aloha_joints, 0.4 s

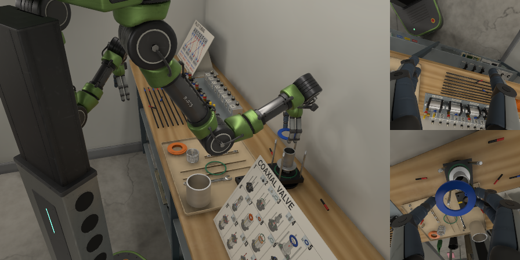R joints 30 25 89 38 -97 119, 586 -435 1082, 0 0 -100, -75 -66 0, 71, tips 0 -44 145, 12 43 146, -12 45 146. L joints 7 -6 131 -34 -99 -135, 414 320 1092, 0 0 -100, 42 91 0, 126, tips 0 75 145, 12 -74 147, -12 -74 147. Torso joints 786. Base. Camera -461 -785 1780, 66 51 -55, 61 -79 1
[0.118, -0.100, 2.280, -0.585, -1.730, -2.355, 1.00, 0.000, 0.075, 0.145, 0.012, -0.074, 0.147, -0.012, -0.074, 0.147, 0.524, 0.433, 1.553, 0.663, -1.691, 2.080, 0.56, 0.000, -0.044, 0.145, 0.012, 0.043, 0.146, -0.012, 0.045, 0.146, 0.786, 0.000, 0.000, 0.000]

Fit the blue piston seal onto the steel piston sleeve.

[0.118, -0.099, 2.279, -0.586, -1.730, -2.354, 1.00, 0.000, 0.075, 0.145, 0.012, -0.074, 0.147, -0.012, -0.074, 0.147, 0.562, 0.402, 1.431, 0.663, -1.577, 1.965, 0.44, 0.000, -0.034, 0.145, 0.012, 0.034, 0.146, -0.012, 0.034, 0.146, 0.786, 0.000, 0.000, 0.000]
